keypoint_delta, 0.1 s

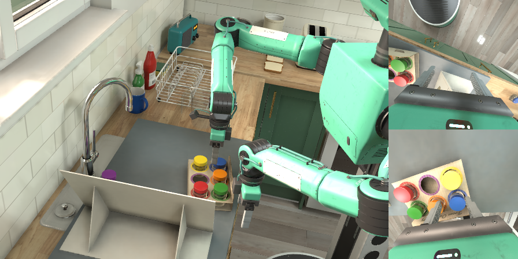R 164 950 1291, 1 100 -4, 11 4 99, 60. L 229 906 969, -1 100 0, 2 0 -100, 90. Base. Camera 1071, 5 55 83, 100 -9 0

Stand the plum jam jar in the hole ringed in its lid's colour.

R469498497493496491518503486 L499500500 B500500500
